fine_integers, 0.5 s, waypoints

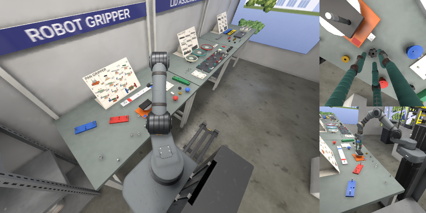R 474 -393 52, 0 0 -100, 100 -9 0, 42. Base. Camera -8 113 792, 44 -47 -77, -73 -69 0
47358,-39340,5204,23210,21149,-46,4159,0,0,0

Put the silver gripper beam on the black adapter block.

47544,-39385,1817,23308,21040,-50,4160,-1,15,-1
